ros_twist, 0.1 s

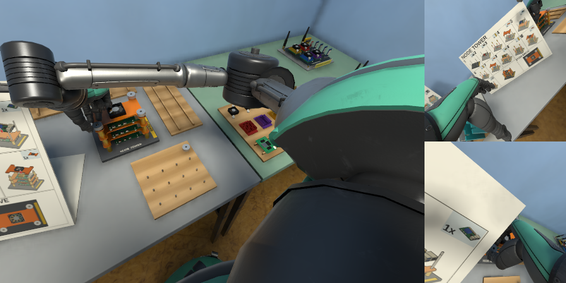R 509 -119 126, 2 -2 -100, 82 -57 2, 17, tips 20 32 123, 23 61 125, 6 66 126, -9 41 58, -22 40 52. L 383 372 213, 0 0 -100, -88 48 0, 96, tips 15 12 123, 21 -106 124, 4 -106 125, -13 -107 122, -28 -104 102. Base. Head -46 46. Camera 111 -57 484, 39 -50 -78, -71 -70 9

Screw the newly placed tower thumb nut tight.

right_twist: {linear: {x: 0.001, y: 0.000, z: 0.035}, angular: {x: 0.00, y: 0.00, z: 0.00}}
right_gripper: {position: 0.030}
right_thumb: {thumb_x: -0.012, thumb_y: -0.004, thumb_z: 0.001}
right_index: {index_x: 0.000, index_y: 0.000, index_z: 0.000}
right_middle: {middle_x: 0.000, middle_y: 0.000, middle_z: 0.000}
right_ring: {ring_x: 0.000, ring_y: 0.000, ring_z: 0.010}
right_little: {little_x: 0.000, little_y: 0.000, little_z: 0.000}
left_twist: {linear: {x: 0.000, y: 0.000, z: 0.000}, angular: {x: 0.00, y: 0.00, z: 0.00}}
left_gripper: {position: 0.096}
left_thumb: {thumb_x: 0.000, thumb_y: 0.000, thumb_z: 0.000}
left_index: {index_x: 0.000, index_y: 0.000, index_z: 0.000}
left_middle: {middle_x: 0.000, middle_y: 0.000, middle_z: 0.000}
left_ring: {ring_x: 0.000, ring_y: 0.000, ring_z: 0.000}
left_little: {little_x: 0.000, little_y: 0.000, little_z: 0.000}
cmd_vel: {linear: {x: 0.000, y: 0.000}, angular: {z: 0.00}}
head: {pan: 0.00, tilt: 0.00}
